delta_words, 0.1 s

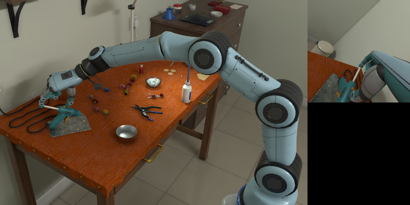R -356 689 1018, -37 92 10, -84 -29 -45, 56, tips 16 5 148, 18 106 149, 7 52 88, -12 48 78, -25 46 70. Camera 803, 2 54 84, 100 -4 0

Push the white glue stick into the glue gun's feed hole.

R down 1 tipaway 0 close 17t503523500i501477499m500500496r500500496l501500497
